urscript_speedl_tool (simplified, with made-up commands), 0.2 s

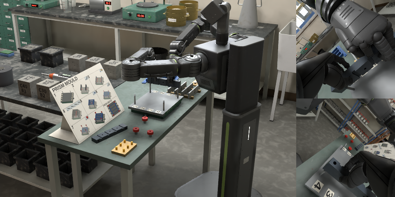R 129 875 2187, 1 100 0, -47 0 -88, 14, tips 11 26 104, 15 53 105, 6 53 105, -8 36 47, -18 35 43. L 43 876 2233, 1 100 0, -47 0 -88, 14, tips 13 -26 104, 24 -52 105, 2 -52 105, -8 -35 47, -18 -35 43. Base. Camera 1815, 0 41 91, 100 1 0

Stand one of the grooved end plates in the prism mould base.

right: speedl(in_tool([0.004, 0.002, 0.012, -0.02, -0.03, 0.03]), a=5)
right: rq_move(255)
right: set_thumb([0.000, 0.000, 0.000])
right: set_index([0.000, 0.000, 0.000])
right: set_middle([0.000, 0.000, 0.000])
right: set_ring([0.000, 0.000, 0.000])
right: set_little([0.000, 0.000, 0.000])
left: speedl(in_tool([0.001, -0.003, 0.010, -0.03, -0.05, 0.02]), a=5)
left: rq_move(253)
left: set_thumb([0.000, 0.000, 0.000])
left: set_index([0.000, 0.000, 0.000])
left: set_middle([0.000, 0.000, 0.000])
left: set_ring([-0.002, -0.006, -0.004])
left: set_little([0.000, 0.000, 0.000])
set_base([0.000, 0.000, 0.00])
